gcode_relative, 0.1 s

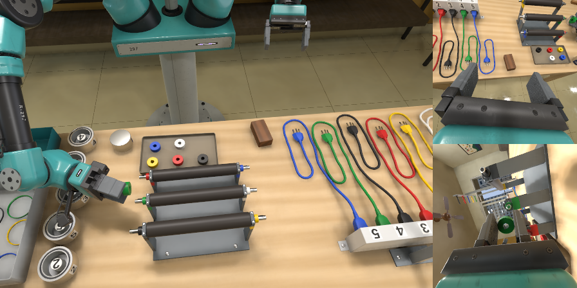R 798 -159 112, 44 90 -4, -10 0 -99, 31. L 459 315 236, 84 -18 -51, -23 -97 -5, 94. Camera 1096 18 714, -56 9 -83, 14 99 2

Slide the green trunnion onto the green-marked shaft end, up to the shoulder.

T1 G91 G1 X7.7 Y1.0 Z-3.4 A0.0 B0.7 C0.0 S0.0
